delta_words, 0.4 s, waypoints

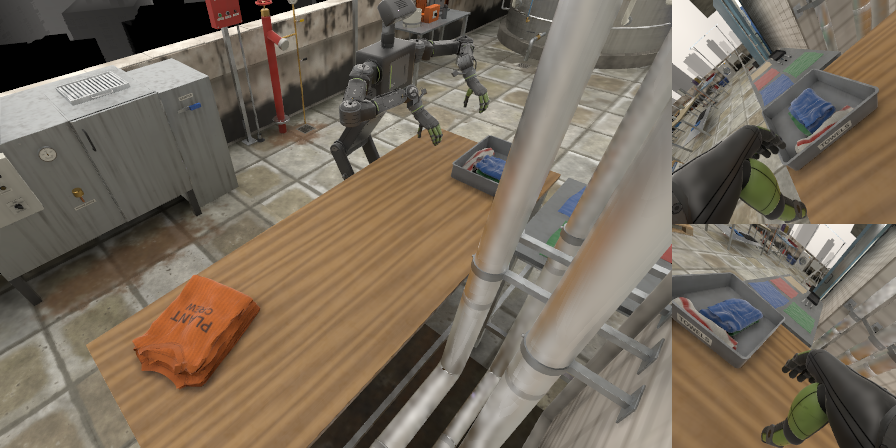R 394 893 1509, 6 100 0, 77 -4 -63, 79, tips 15 -1 124, 21 94 125, 4 94 125, -13 94 122, -27 95 107. L 670 890 1789, -1 100 -7, -62 5 78, 79, tips 15 0 125, 21 -94 125, 4 -94 125, -13 -95 122, -27 -95 107. Base. Camera 1113, -3 68 73, 100 4 0

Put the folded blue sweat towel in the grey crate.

R left 5 near 1 tipaway 0 open 1t500501500i500500500m500500500r500500500l500500500 L left 1 away 3 tipaway 0 open 1t500500500i500500500m500500500r500500500l500499499 B500500500
